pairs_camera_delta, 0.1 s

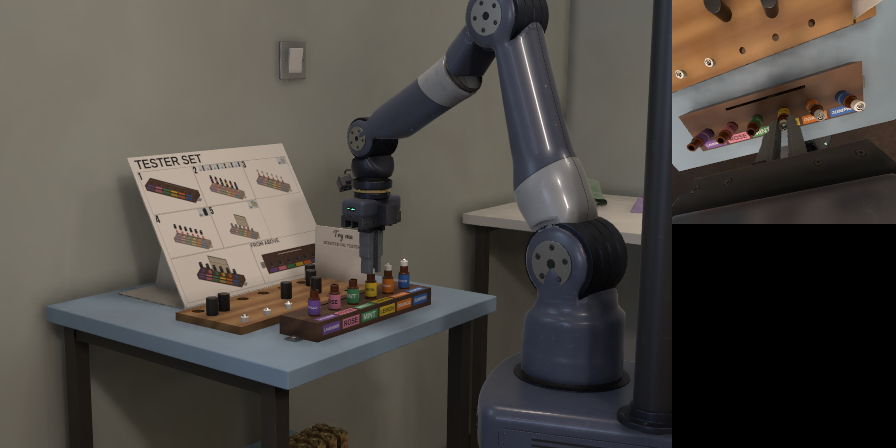R 61 73 1691, -1 99 17, 63 -12 76, 12. Base. Camera 1240, 0 -99 -16

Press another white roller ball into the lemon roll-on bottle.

position x=+0 y=+1 z=+0 rotation rx=-0.1 ry=+0.0 rz=-0.1 grip=-12 | base forward=+0 left=+0 turn_left=+0.0
